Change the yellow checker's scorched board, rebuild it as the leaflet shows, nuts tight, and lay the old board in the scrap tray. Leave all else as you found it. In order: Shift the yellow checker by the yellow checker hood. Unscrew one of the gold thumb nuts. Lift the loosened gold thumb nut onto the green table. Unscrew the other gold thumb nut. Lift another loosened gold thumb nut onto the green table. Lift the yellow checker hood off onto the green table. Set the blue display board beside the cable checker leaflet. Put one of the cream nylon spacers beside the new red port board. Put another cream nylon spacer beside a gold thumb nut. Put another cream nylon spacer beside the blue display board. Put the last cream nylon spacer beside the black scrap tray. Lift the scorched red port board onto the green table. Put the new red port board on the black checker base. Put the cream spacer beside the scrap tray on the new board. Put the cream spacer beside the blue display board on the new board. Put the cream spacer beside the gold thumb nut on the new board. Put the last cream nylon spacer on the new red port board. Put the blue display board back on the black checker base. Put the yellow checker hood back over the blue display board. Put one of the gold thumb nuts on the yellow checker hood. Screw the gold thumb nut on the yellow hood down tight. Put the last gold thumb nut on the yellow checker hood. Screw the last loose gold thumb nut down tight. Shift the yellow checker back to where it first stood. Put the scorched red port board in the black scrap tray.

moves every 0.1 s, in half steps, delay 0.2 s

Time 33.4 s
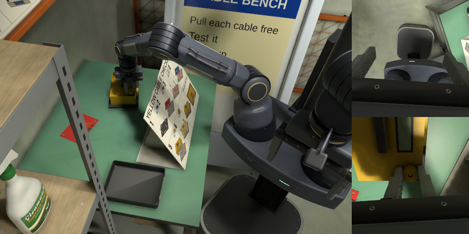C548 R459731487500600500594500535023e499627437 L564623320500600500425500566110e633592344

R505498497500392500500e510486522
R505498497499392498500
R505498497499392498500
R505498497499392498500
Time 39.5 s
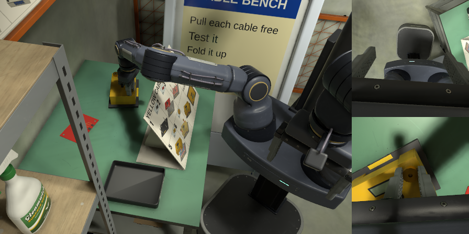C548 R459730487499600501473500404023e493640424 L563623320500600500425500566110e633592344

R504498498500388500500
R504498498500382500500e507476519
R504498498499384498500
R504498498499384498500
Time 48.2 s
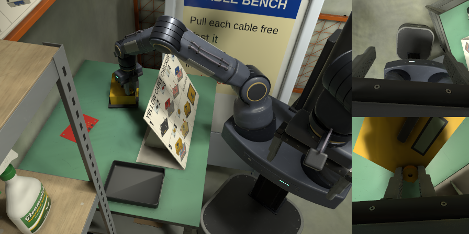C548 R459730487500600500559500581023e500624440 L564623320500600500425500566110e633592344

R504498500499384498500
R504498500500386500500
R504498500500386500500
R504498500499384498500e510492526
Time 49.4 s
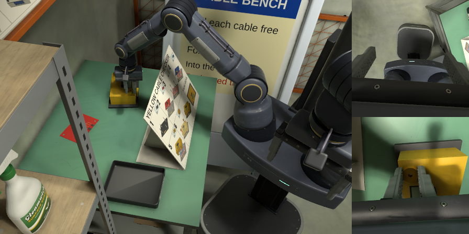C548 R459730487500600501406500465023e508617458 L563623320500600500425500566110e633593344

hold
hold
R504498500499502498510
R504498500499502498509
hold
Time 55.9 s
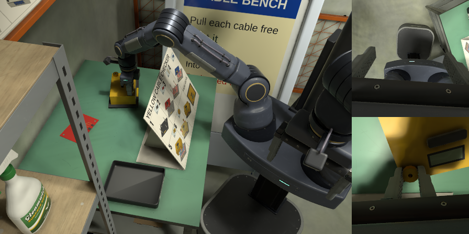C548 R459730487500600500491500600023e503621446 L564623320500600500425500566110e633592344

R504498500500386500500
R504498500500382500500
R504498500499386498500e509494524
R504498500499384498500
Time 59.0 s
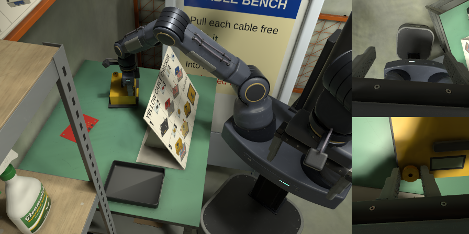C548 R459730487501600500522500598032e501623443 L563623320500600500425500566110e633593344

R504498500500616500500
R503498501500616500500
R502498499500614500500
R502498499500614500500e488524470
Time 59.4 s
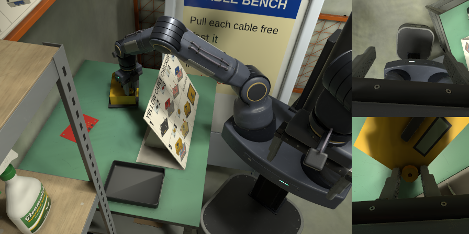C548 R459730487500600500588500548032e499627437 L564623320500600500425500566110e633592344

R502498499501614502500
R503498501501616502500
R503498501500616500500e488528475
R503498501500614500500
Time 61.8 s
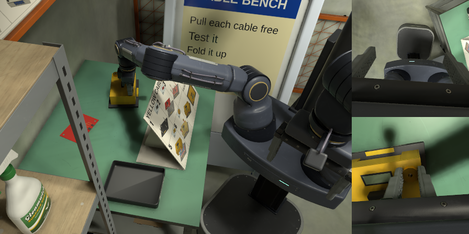C548 R459730487500600501520501402023e494638425 L564623320500600500425500566110e633593344

R504498500500382500500
R504498498500382500500
R504498498499384498500e509476524
R504498498499382498500
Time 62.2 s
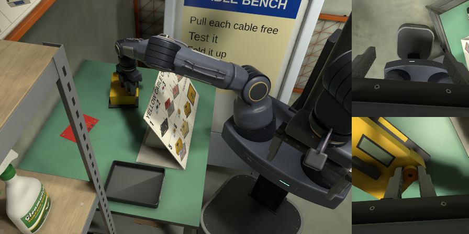C548 R459730487499600500586501449023e496632430 L563623320500600500425500566110e633592344

R504498498499384498500
R504498500497384499500e508482527
R504498500497382499500
R504498500499386498500
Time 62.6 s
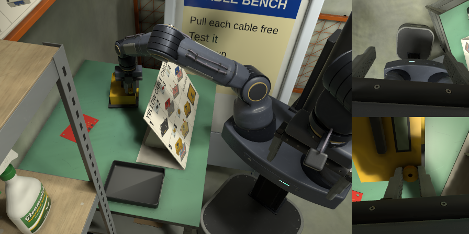C548 R459730487500600500592500540023e498628435 L564623320500600500425500566110e633592344

R504498498500384500500
R504498500500386500500
R504498500499386498500e510486526
R504498500500386500500
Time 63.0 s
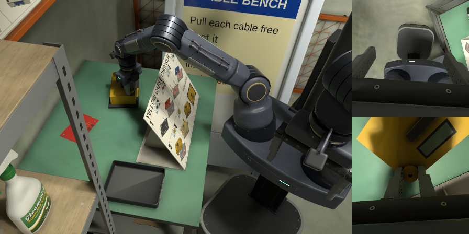C548 R459730487500600500532500595023e501623442 L564623320500600500425500566110e633592344

R504498500500382500500
R504498500500384500500
R504498500500384500500
R504498500500384500500e509492524
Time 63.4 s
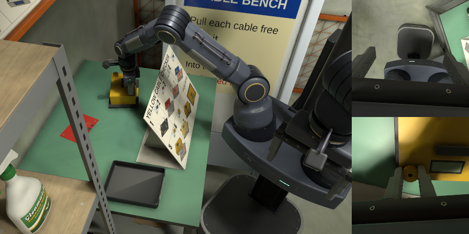C548 R459730487500600500460500592023e504620448 L564623320500600500425500566110e633592344

R503496501500384500500
R503496501500386500500
R503494501500384500500
R503494501500384500500
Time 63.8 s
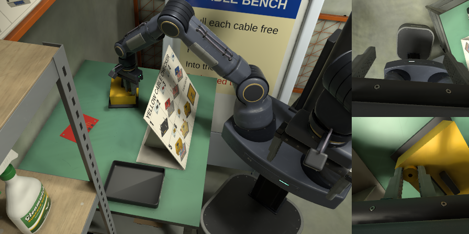C548 R459729487500600500402500522023e506618453 L563623320500600500425500566110e633592344

R503494501500392500500
R503496501500428500500
hold
hold
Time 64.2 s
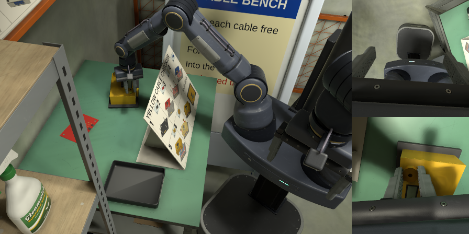C548 R459729487500600500408500461023e509617459 L564623320500600500425500566110e633592344

hold
R502488499
R502478499
R503468501
R503462507500506500500
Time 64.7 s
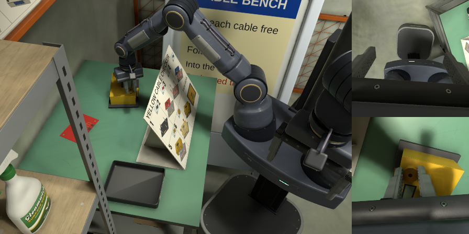C548 R459727487500600500408500461023e510616459 L563623320500600500425500566110e633592344

R505464539500540500500
R507472574500576500500e492512506
R509488602500600500500
R506502610500606500500
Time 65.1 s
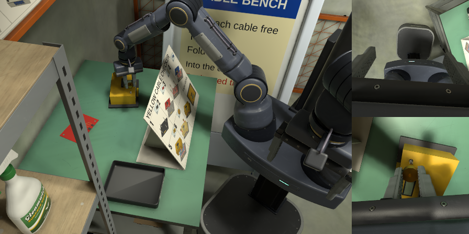C548 R460720495500600500401500487023e511615459 L564623320500600500425500566110e633592344

R508510614500608500500
R509512611501606502500
R510518608503604501500
R510532604502606499500
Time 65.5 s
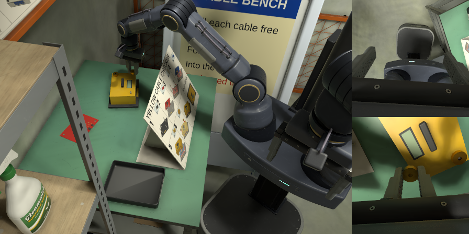C548 R461722518501600500420501560023e505625467 L563623320500600500425500566110e633592344

R507560581500606500500
R505580553501596502500
R502576523501560502500
R502566508501526502500e486550504
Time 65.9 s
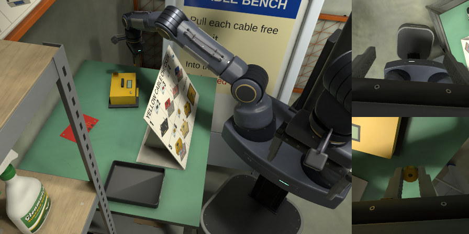C548 R462733535501600499481501598023e501642476 L563623320500600500425500566110e633592344

R501550502e490536502
R504540498
R503522501
R502510499500500500515
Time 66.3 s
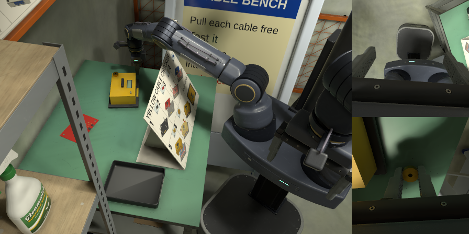C548 R462745536500600500493500600023e499650478 L564623320500600500425500566110e633592344

R502502499
hold
hold
hold
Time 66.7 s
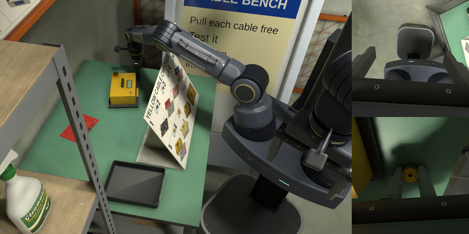C548 R462747536501600500493500600023e499651478 L564623320500600500425500566110e633592344

hold
hold
hold
R503474501
R502452499500506500500
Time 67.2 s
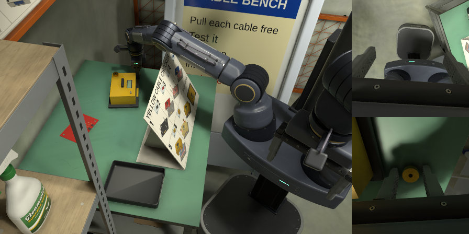C548 R462747536501600500493500600038e499651478 L564623320500600500425500566110e633592344

R501440497500542500500
R497442495500584500500
R490446489500606500500
R483450484500606500500
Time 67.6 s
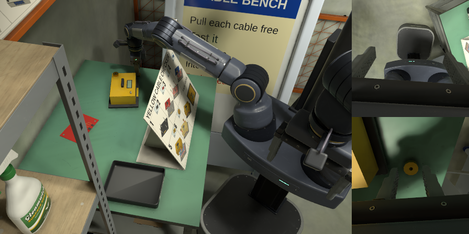C548 R461737536500600500523500597038e499645476 L564623320500600500425500566110e633592344

R475456476500608500500e487498468
R471462472500608500500
R467470467500608500500
R466474465500610500500
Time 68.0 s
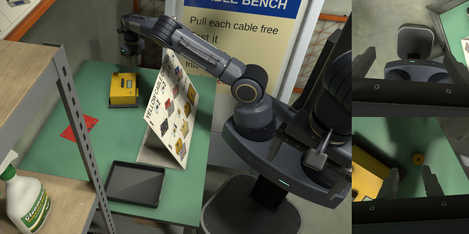C548 R456728531500600499584500554038e497644470 L564623320500600500425500566110e633592344

R463478464500610500500
R465482464500608500500
R462486463501610502500
R461490461501610502500
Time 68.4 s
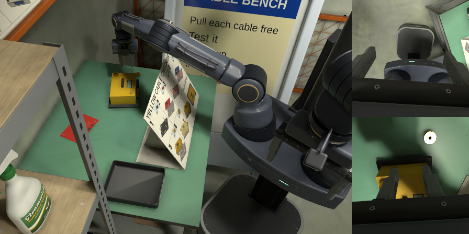C548 R448723524500600500598500479038e495645464 L563623320500600500425500566110e633592344

R464498466500608500500e486528480
R468508471500602500500
R482514482500564500500
R497510493
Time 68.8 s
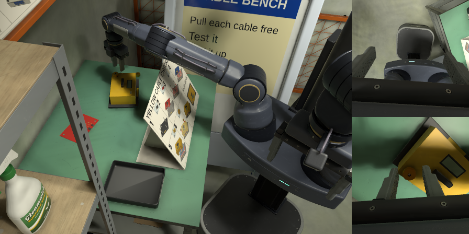C548 R440723517500600500555500416038e492649460 L564623320500600500425500566110e633592344

R502506499501506502500
hold
hold
hold
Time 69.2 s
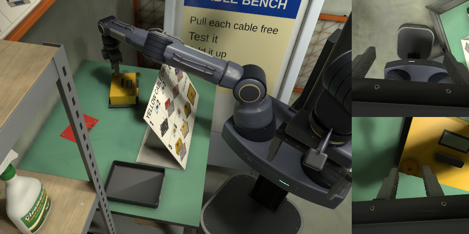C548 R439725516500600500545500411038e491650459 L564623320500600500425500566110e633592344

R503508501
R503520501498498501500
R503526501
R503524501
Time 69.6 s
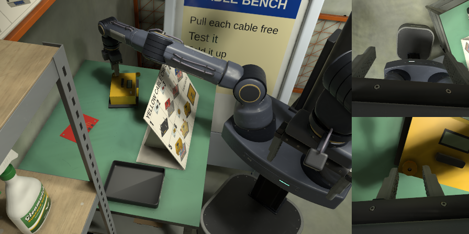C548 R439727516499600500545500411038e491651459 L564623320500600500425500566110e633592344

R502512499500500500500
hold
hold
R503498501500500500462
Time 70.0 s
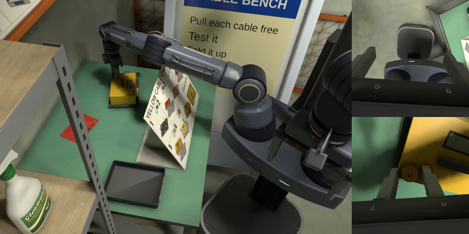C548 R439731516500600500546500411038e491653460 L564623320500600500425500566110e633592344

hold
hold
hold
hold
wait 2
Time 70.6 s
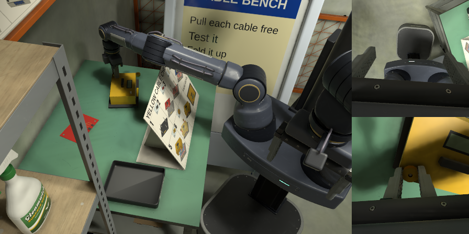C548 R439731516500600500546500411023e491653460 L563623320500600500425500566110e633592344

hold
R502498499500456500500
R502498499500414500500
R502498499500394500500
R502498499500396500500e502498504
R502498499500394500500
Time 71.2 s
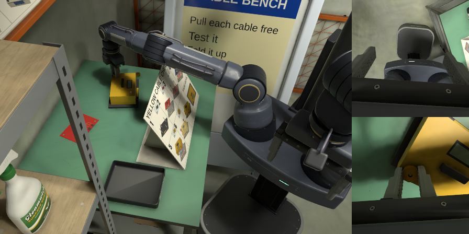C548 R439731516500600500576500435023e491652461 L564623320500600500425500566110e633592344

R502498499500392500500
R502498499500394500500
R502498499500392500500
R502498499499392498500e504500505
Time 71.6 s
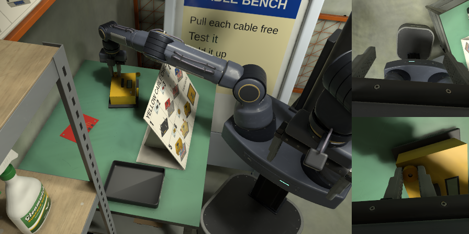C548 R439731516500600500599500516023e492651462 L564623320500600500425500566110e633592344

R502498499499394498500
R502498499500392500500
R502498499500392500500
R502498499500394500500
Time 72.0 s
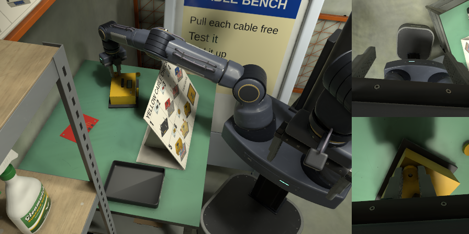C548 R439731516500600500559500581023e493649464 L564623320500600500425500566110e633592344

R502498499500392500500
R502498499500394500500e501498506
R502498499500394500500
R502498499500392500500
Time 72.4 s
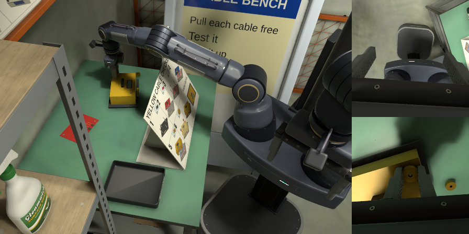C548 R439731516500600500486500599023e494648465 L564623320500600500425500566110e633592344

R502498499500392500500
R502498499500392500500
R502498499500392500500
R502498499499392498500e503502505
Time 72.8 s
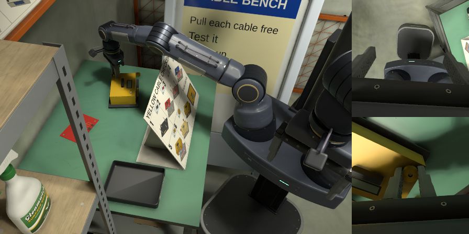C548 R439731516500600501427499569023e495646467 L564623320500600500425500566110e633592344

R502498499499392498500
R502498499500394500500
R502498499498398501500
R502498499498434501500
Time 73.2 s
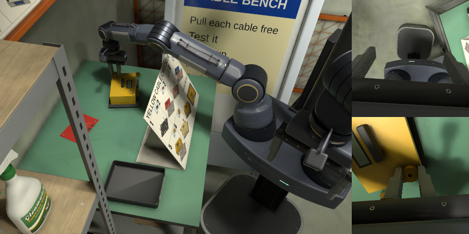C548 R439731516500600501400500499023e496645469 L564623320500600500425500566110e633592344

hold
R502498499500496500500
hold
R502498499500500500510
